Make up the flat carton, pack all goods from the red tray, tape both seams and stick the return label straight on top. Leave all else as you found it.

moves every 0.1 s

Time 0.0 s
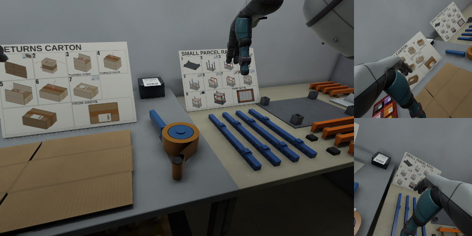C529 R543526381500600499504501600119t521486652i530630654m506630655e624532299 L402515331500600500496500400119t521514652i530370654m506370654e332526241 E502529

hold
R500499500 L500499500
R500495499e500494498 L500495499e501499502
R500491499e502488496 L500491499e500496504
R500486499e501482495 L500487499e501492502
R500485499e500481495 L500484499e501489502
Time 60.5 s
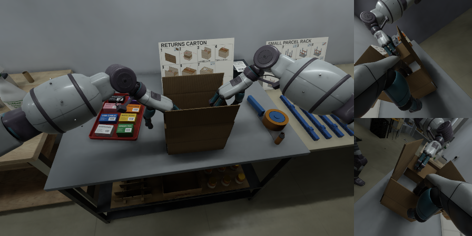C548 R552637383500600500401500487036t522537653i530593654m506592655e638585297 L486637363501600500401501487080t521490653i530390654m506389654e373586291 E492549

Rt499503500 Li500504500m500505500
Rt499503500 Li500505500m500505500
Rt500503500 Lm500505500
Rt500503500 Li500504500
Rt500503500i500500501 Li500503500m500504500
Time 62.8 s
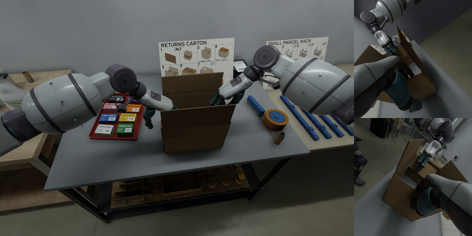C548 R552637383500600500401500487006t522560649i530586654m505585653e638585297 L486637363500600500401500487074t521490654i530395654m505396654e373586291 E492549

L500499500
L502490500
L503479501
L505472501
L505471501
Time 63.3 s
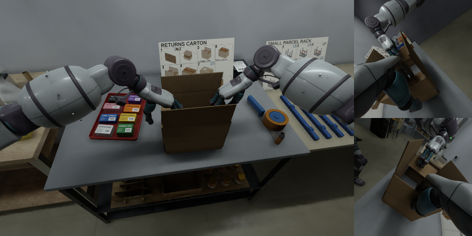C548 R552637383500600500401500487006t522560650i530586654m505585653e638585297 L487628363500600501401501487074t521490654i530395654m506395654e373583293 E492549

R500500499500501500500 L504471500m501500500
R501500498500502500500 L502470500
R502500494500505500500i500485496m501493498 L495464499e495481505
R504499489500509500500 L488460499m499500500e491478501
R506499482500514500500 L483460499500500499500e489480498
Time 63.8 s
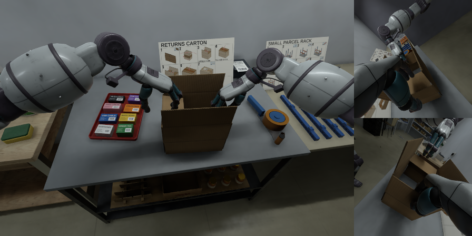C548 R553637380500600500400500496006t521560650i530586654m506585653e641585294 L485611363500600501401500487074t521490654i530395654m506395654e371576295 E492549

R506499478501517500500 L484466499499501498500
R505501475500519501500 L487478502499501496500
R503499475500521501500 L491488506500502494500
R502499474500522501500 L493496508500502494500
R500500474500522501500t504516493m500491497e524478471 L493498507500502494500
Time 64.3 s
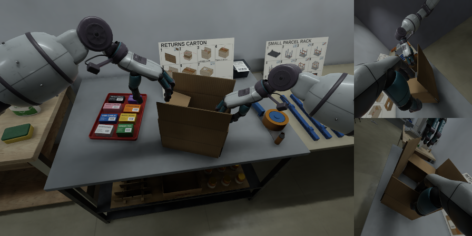C548 R556637367500600500405500532006t521559650i530585654m506585653e654578279 L480602365509600500401509490074t521490654i530395654m505395654e368573292 E492549

R499499475500521501500 L492497506501502494500
R497499475500521501500 L490497506501502494500
R494500475500521501500 L488498505500502494500
R493500477500522501500 L486498505500502494500
R492500478500522500500 L486499505501502494500
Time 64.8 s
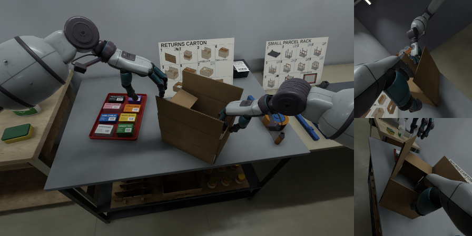C548 R553637355500600500424500565006t520559650i530583653m506586654e662570268 L474600368520598501402520494075t521490654i530394654m505395654e365576289 E492549

R491500479500522500500 L487499505501502495500
R490500479500521500500 L489499504500502496500
R489500481500521500500 L491498503500501497500
R488500484500520500500t507517493i499489497m500489496 L494499502500501498500
R487500486500520500500 L497500501
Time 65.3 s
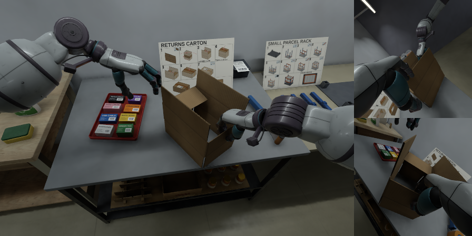C548 R548637346500600500452500588006t521558651i530583653m506585653e662573265 L470600369526597501404526496075t521490654i530394654m505395654e364579286 E492549

R487500487500520500500
R487500488500518500500
R492500492500512500500
hold
hold
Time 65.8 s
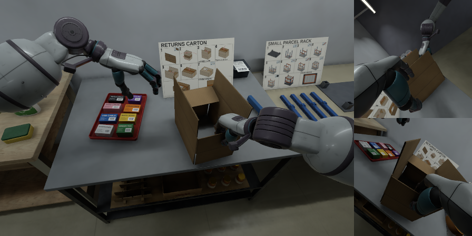C548 R544637342499600500472500596005t522558651i529584654m506584653e658582267 L470600369526597501403526496075t521490654i530394654m505395654e364579286 E492549

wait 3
R500499499 L500500499
hold
hold
R500499500
hold
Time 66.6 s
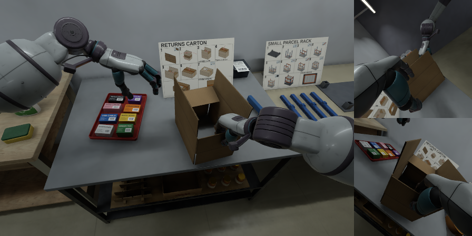C548 R544637341500600500471500596005t522558651i529584654m506584653e658582267 L470600369526597501403526496075t521490654i530394654m505395654e364579286 E492549

R499499500 L501501500
R495500499500504500500 L509506500500500498500e502502501
R491500498500508500500 L518512500500500497500
R489500497500510500500 L524516501500500496500
R489500497500511500500 L525516502500500496500
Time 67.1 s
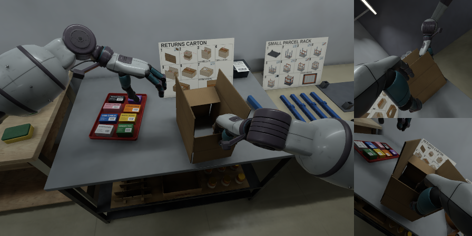C548 R541637341499600500480500598005t522558651i529584654m506584653e654588270 L476604369529596501404529496075t521490654i530394654m505395654e366582287 E492549

R489500497500511500500 L524516502500500495500
R490500497500510499500e483519512 L522515501501500496500
R493500498500506499500e489511509 L514510500501500497500
L506503499
hold
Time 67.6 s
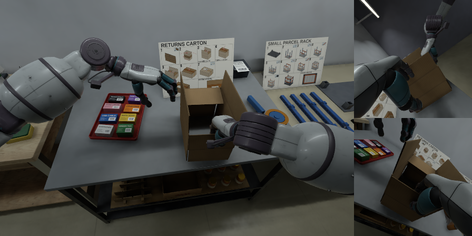C548 R537637340500600500493500600005t522558651i529584654m506584653e648595274 L485610370534594501406534496075t521490654i530394654m505395654e371588288 E492549

hold
Ri500487497m500491496
hold
Rt502508497i500493498m500495498
R500500502t500501500i499500500m500500501
Rt500499500i500501500m500501500
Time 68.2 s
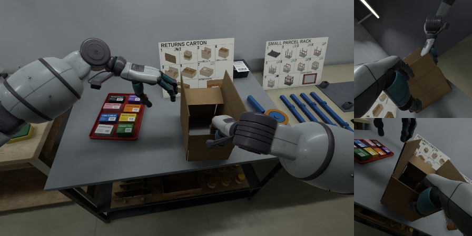C548 R537637340500600500493500600008t522557651i529585654m506584654e648595274 L485609370534594501406534496075t521490654i530394654m505395654e371588288 E492549

R500500503m500501500
R500494503t500500499i500501499m500501499
R500483503t500501499m500501500
R499474503t500497499i500504500m500504500
R499472503t500484501i500509501m500510501
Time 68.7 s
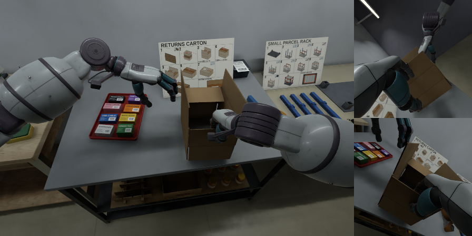C548 R537630342500600500493500600019t522551652i529590654m506590654e648594276 L485609370534594501406534497075t521490654i530394654m505395654e371587288 E492549

R500471504500499500500t500476500i500514500m500514500
R502469505500497500500t500468500i500517500m500516500
R504464508499493499500t500469499i500512500m500510500
R506459510498488499500t500485500i500503500m500503500
R510454514498483500500t500500501i500497500m500498500e514465505
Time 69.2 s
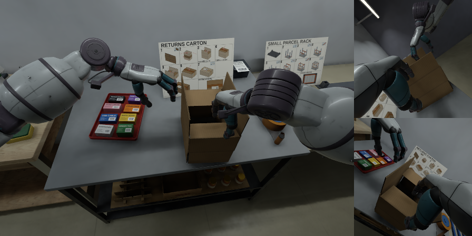C548 R538611345501600499480501598073t522513652i529607654m506606654e649587281 L485609370534594501406534496075t521490654i530394654m505395654e371587288 E492549

R514453516497481501500t500506501i500496500m500497500e518461500
R520457518497483504500t500505501i500497501m500497501 L500500500
R528466519496488508500i500497500m500497500
R537478520495495514500i500497500m500497500
R545490521494502519500i500497500m500497500
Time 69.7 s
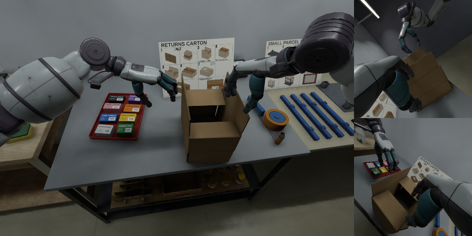C548 R551594354488599492460503592062t522519653i529602654m506601654e660568274 L485609370535594501406535496075t521490654i530394654m505395654e371587288 E492549

R548500523494508522500i500497500m500497500
R545507524494512522500m500497500
R535513526495515520500i500497500m500497500
R523520527495519518500
R512526528495522515500i500497500
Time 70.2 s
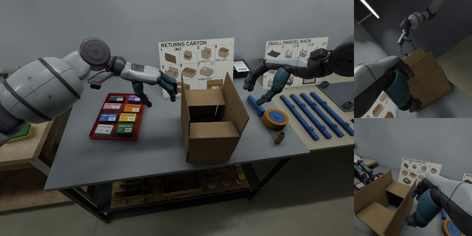C548 R567599367453588490483502599058t522519653i529597655m506597654e670552256 L485609370534594502406535496075t521490654i530394654m505395654e371587288 E492549

R504530528495524513500
R500525522496519509500
R499514511498510505500
R500504503
hold
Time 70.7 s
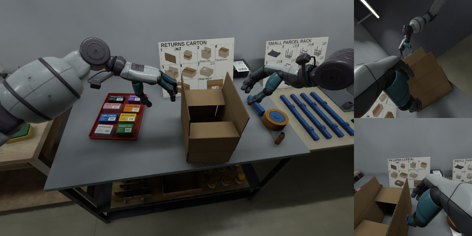C548 R567606374442582497504506600057t522519653i529596655m506597654e668558257 L485609370534594501406534496075t521490654i530394654m505395654e371587288 E492549

hold
hold
hold
R500501501
hold
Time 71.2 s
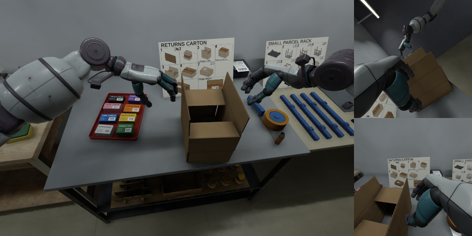C548 R567607374442582497504506600057t522519653i529596655m506597654e668558257 L485609370534594501406534496075t521490654i530394654m505395654e371587288 E492549

hold
hold
R489500500500498500500 L515501498500498500500
R477501501500497500500 L530503496500496500500
R469503501500497500500 L539505496500496500500e513502511
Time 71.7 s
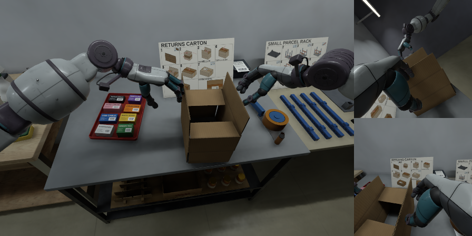C548 R561607375443582496501506600057t522519653i529596655m506597654e667563260 L493610369534594502406534493075t521490654i530395654m505395654e373588290 E492549

R468506500500498499500 L537507499500497500500
R467510498e486526518 L535510501500498501500
R467518497500499498500t500501500i501501500 L532518501500500502500m501496500
R472526497501500496500 L526524502500500505500m501495501
R478532498501500494500t501500500 L521531502499500507500i500496501
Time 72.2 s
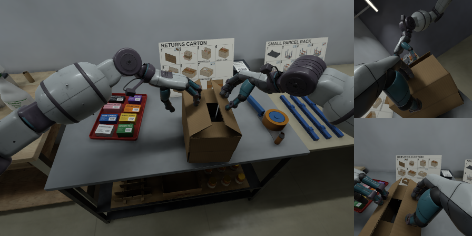C548 R547614374446584496500505600056t522520653i530596654m506597654e660577268 L508617370531595503405531491075t522490654i529396654m506394655e382590296 E492549

R486531499500500495500 L514530502500500506500i501497501m500499500
R491527499500500497500t499500500 L509526501500500504500m500501500
R495520499 L504516501i500498500
Rm499503503 Li500500499
Li500501500m499497502
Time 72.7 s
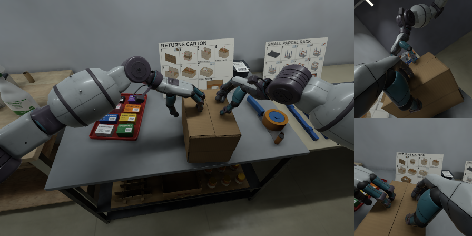C548 R544620375450587499501502600055t521520653i530596654m507594652e657583271 L511623370528596503404528491074t522490654i530394654m506396653e385593299 E492549

R499510499m499504504 L499505501i500501500
R504500499m498504505 L495495501m500496502e496490503
R508488500m498505505 L491483501m500496502
R512477501 L488472500
R513471501498500500500m499504502 L486470499
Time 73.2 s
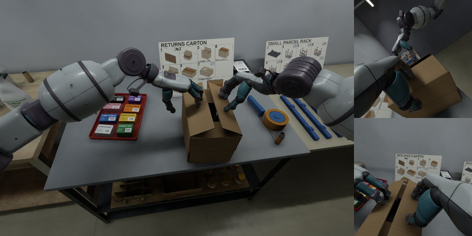C548 R548613374450587497500504600057t521520653i530596654m505598657e658579269 L507616369527596503404527491076t522490654i530394655m506392655e382588298 E492549

R513469501m500502500 L486468499m500502501
R512471500m501498498 L487470499m500502500
R508481501 L492481499m500502499
hold
Rm500499499
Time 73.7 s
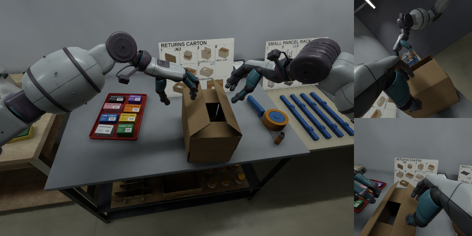C548 R551604374450587496500505600057t521520653i530596654m506597655e661573269 L503606369526596503404526491075t522490653i530394655m506394655e379583298 E492549

hold
R500500500
hold
R500500499
R500500499
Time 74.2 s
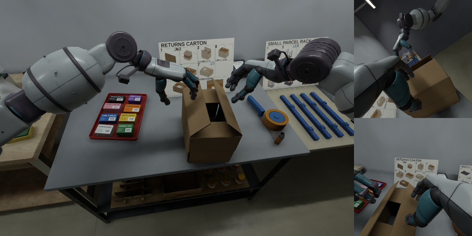C548 R551604374450587496500505600056t521520653i530596654m506596654e661573269 L503606369526596503404526491075t522490653i530394655m506394655e379583298 E492549

R500500499
hold
hold
R519514513497511496500 L510489495499496503500
R537528526495522491500t500506500i500496500m500498500 L521478490498492505500e504479514
R547535533494528489500t500501500i500499500m500499500 L529478487499490506500e507476516
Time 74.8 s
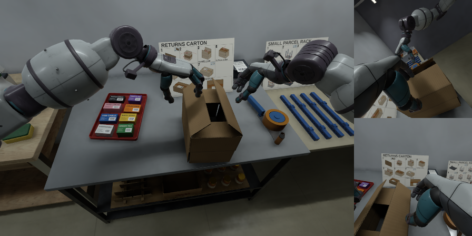C548 R561610381456590501520509598052t521522653i530594654m506595654e660574270 L508600366522598503404522484075t522490653i530394655m506394655e380579301 E492549

R548536533494529489500t500504500i500498500m500499500 L528490486499490506500e509483514
R548535534493529488500t500499500m500499500 L527496486498490506500e512488514
R546536534493529488500e480521525 L525499487498490505500e515490514
R545535535494529487500e476521528 L526499487498490505500
R546536534494529487500e473521530 L526499487499490505500
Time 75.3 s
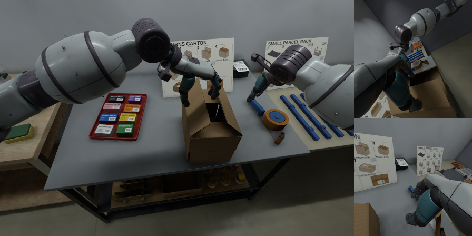C548 R586629397476597506566512574052t521522653i530594654m506594654e652583279 L521599359511599502407511466075t522490654i530394655m506394655e387572308 E492549

R547537534494529487500e469522532 L527500487499490506500
R547536535494529487500e465520535 L527500487499490506500
R546536535494529487500e461517538 L527500487498490506500
R543534533494527488500e460514538 L525500488498491505500
R528523521496518491500e472508526 L516500492499494503500
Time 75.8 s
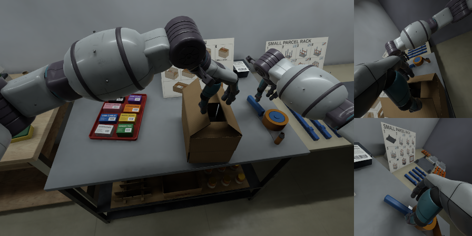C548 R609646414497600500594503534052t521522653i530594654m506594654e634593296 L534599353501600500413500450075t522490653i530394655m506394655e399568316 E492549

hold
R501500500
hold
hold
hold
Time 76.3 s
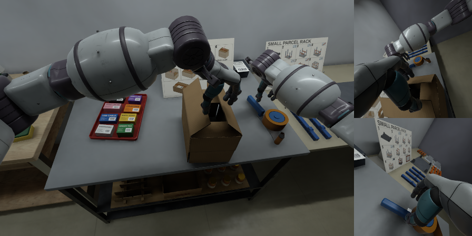C548 R610647415500600500595500532052t521522653i530594654m506594654e631593300 L534599353500600500414500450075t522490654i530394655m506394655e401568318 E492549

R501502502
R501502502 L501501501
hold
hold
R500500501
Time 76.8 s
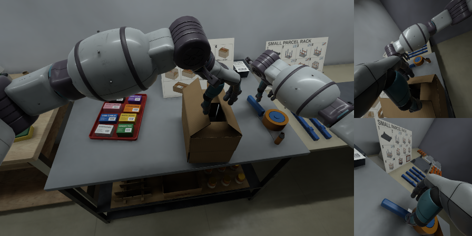C548 R611647415500600500595500532052t521522653i530594654m506594654e631594300 L534599353500600500414500450075t522490653i530394655m506394655e401568318 E492549

hold
R500505500
R498518500
R497530500
R497531501
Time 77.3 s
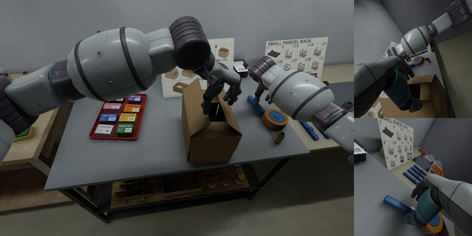C548 R610656415500600500595500532052t521522653i530594654m506594654e629596300 L534599353500600500414500450075t522490653i530394655m506394655e401568318 E492549

R500525501
R500519501 L500500500
R500517499
R500516499
R500514500e499502500
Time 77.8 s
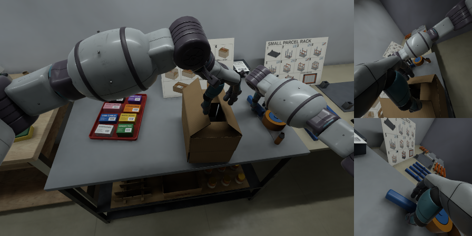C548 R610665415500600500595500532052t521522653i530594654m506594654e627600299 L534599353500600500414500450075t522490653i530394655m506394655e401568318 E492549

hold
R500502500
hold
hold
hold
hold
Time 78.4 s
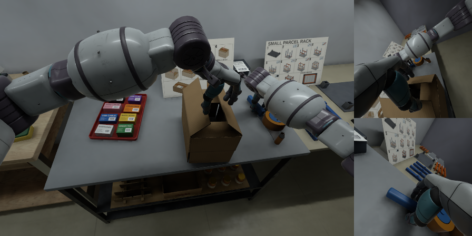C548 R610666415500600500595500532052t521522653i530594654m506594654e627600299 L534599353500600500414500450075t522490653i530394655m506394655e401568318 E492549

R500499500
R500498499
hold
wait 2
Rt500501500
Rt500504500i500496500m500496500
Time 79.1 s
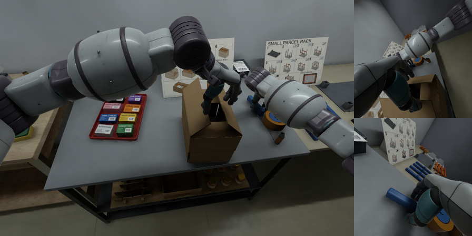C548 R610666415500600500595500532052t521522653i530594654m506594654e627600299 L534599353500600500414500450075t522490653i530394655m506394655e401568317 E492549

Rt500508500i500493500m500493500
Rt500510500i500490500m500490500
Rt500511500i500490500m500490500
Rt500510500i500489500m500489500
Ri500490500m500490500
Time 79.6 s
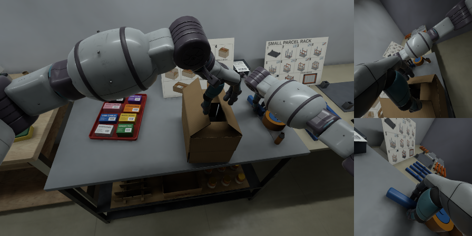C548 R610666415500600500595500532025t522535653i530580655m506580654e627600299 L534599353500600500414500450075t522490653i530394655m506394655e401568317 E492549

Rt500502499i500500499m500502500
Rt501510496i500496497m500502498
Rt502521492i499490495m500498497
Rt502522492i499486495m500494497
Rt502522493i500483495m500492498
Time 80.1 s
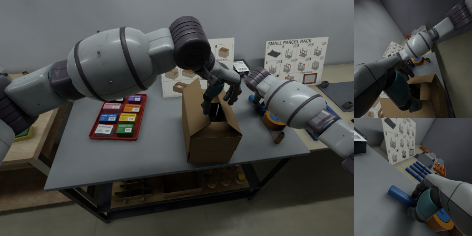C548 R610666415500600500595500531017t522541651i529578653m506578653e627600299 L534599353500600500414500450075t522490653i530394655m506394655e401568317 E492549

hold
R500500500i500482495m501492498
Rt502523492i499483494
hold
R492491497504495502500
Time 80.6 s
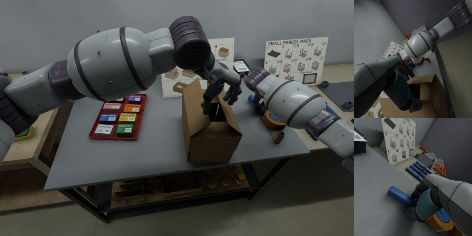C548 R610666415500600500595499531016t522540652i530576654m506576653e627600299 L534599353500600500414500450075t522490653i530394655m506394655e401568317 E492549

R482480492509489504500
R476472486513485506500
R474471483513483507500
R474475481511482507500
R473479480509481507500e530484471
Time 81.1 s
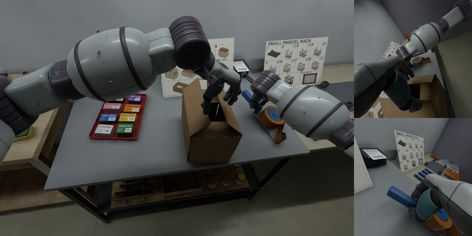C548 R598655410489598518584500554016t521540652i530576654m506577654e641597285 L534599353500600500414500450075t522490654i530394655m506394655e401568318 E492549

R474482479508480507500e529481472
R475481478507480507500e528479472
R479482476507480507500e527476472
R482483474506479508500m500491496
R487484473505479509500
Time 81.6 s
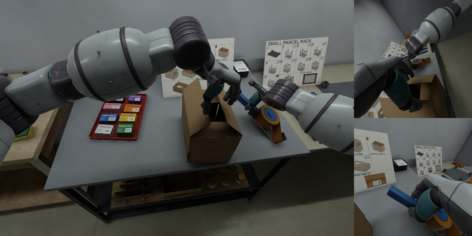C548 R586646399470593522561500579016t521540652i530576654m506577654e655586271 L534599353500600500414500450075t522490653i530394655m506394655e401568317 E492549

R489484474505480510500
R490484474505480510500
R490484474504480509500
R492484474503479509500
R494485475503480510500
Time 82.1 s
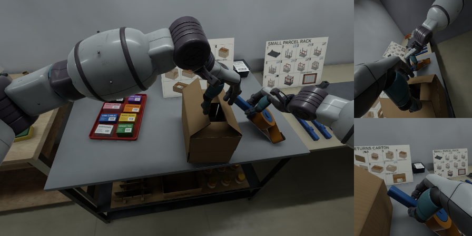C548 R580639385449585515530501595016t521540652i530576654m506577654e665568259 L534599353500600500414500450075t522490653i530394655m506394655e401568317 E492549

R499488480502483509500
R503490485501486508500
R505492489501488506500
R506493491500489506500
R506493491500489505500
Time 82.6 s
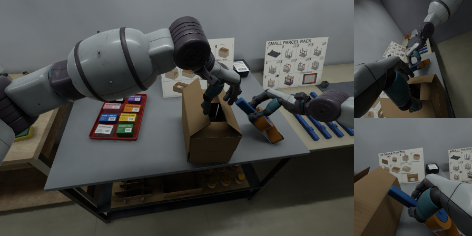C548 R580634376436577502505502600016t521540652i530576654m506577654e669556255 L534599353500600500414500450075t522490653i530394655m506394655e401568317 E492549

R506493491500489505500
R505492491500489506500e501502495
R506492490500487507500e500508495
R508492487499484508500e499514495
R511490489499482509500m501491495
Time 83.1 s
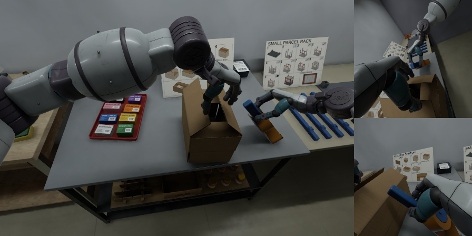C548 R582630370429569487483501599016t521540652i530576654m506577654e670557253 L534599353500600500414500450075t522490653i530394655m506394655e401568317 E492549

R514491491498481510500
R517490495497480510500
R518491496495480510500
R519492501494481510500
R519493507494484511500
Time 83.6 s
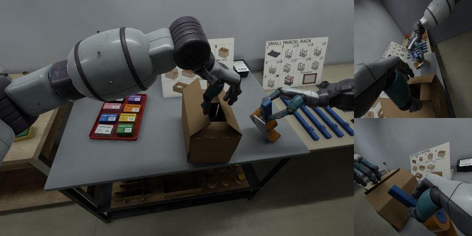C548 R590624366427554459452500588016t522540652i530576654m506577653e664573258 L534599353500600500414500450075t522490653i530394655m506394655e401568317 E492549

R521492517492488513500
R523491528490493515500
R523489535489497515500
R522484537489499514500
R521479536489499514500
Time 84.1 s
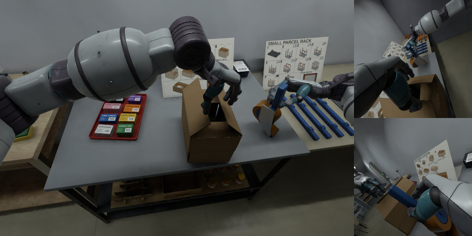C548 R601618379421527445443499582016t522540652i530576654m506576653e649590277 L534599353500600500414500450075t522490653i530394655m506394655e401568317 E492549

R520476535489499513500
R514481527492499510500
R506488514496499505500
R501496503
hold
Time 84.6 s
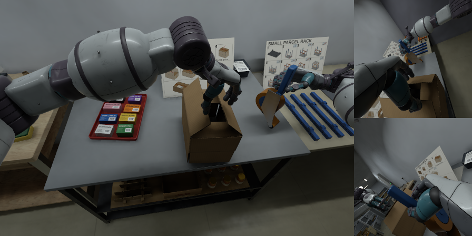C548 R607610389419509442442500581016t522540652i530576654m506576653e639591293 L534599353500600500414500450075t522490653i530394655m506394655e401568317 E492549

hold
hold
R492482517499502500500e497491510
R484464533498503499500e492484521
R479451542498504499500e487480529
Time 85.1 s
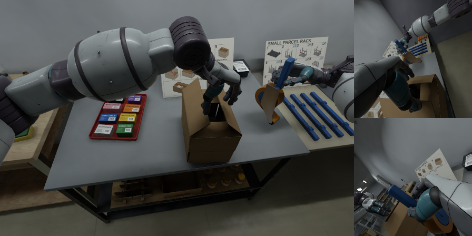C548 R604603396418508444444501583016t522540652i529576654m506576652e637587297 L534599353500600500414500450075t522490653i530394655m506394655e401568317 E492549

R478455541497504499500e484481530
R478456541497504499500e482480530
R477458540496504499500e481479529 L500500499
R473463540496505499500e480480527 L500501499
R470467540495507499500e480481524
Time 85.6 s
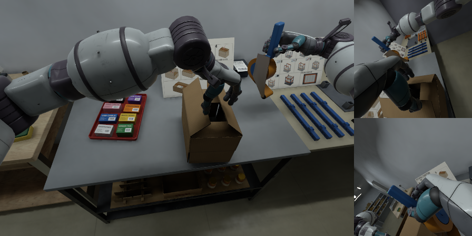C548 R592581417414506449449508586016t522540652i529576654m506576652e627576313 L534599352500600500414500450075t522490653i530394655m506394655e401568317 E492549

R466473540494508498500e480485521
R462478539494508498500e481488518
R458486539493509498500e482493516
R456490538492510498500e483496513 L500500500
R452494538491511497500t503523493i500484495m500491496e483498511 L500500500
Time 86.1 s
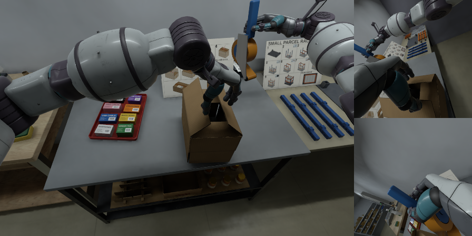C548 R573571437408504460461520590016t522540652i530576654m506576652e616570323 L534599352500600500414500450075t522490653i530394655m506394655e401568317 E492549

R449497537491512497500e482499511
R447499537491512497500e480499512 L499501499
R447501536491512497500e479497512
R450506530491512497500e484502508 L499502499
R453511521491512498500e494508501
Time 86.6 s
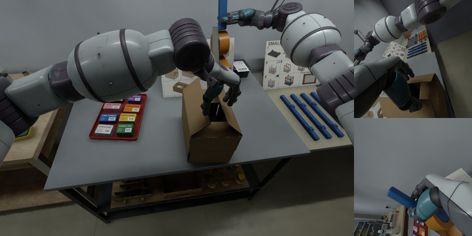C548 R547571456403503477480536591016t521539653i530575654m506576653e606568330 L534600352500600500414500450075t522490653i530394655m506394655e401568317 E492549

R459522505492511498500
R465533489492510498500 L501501499
R470541475493509498500
R474542469494508498500
R483530476496505499500 L500500499
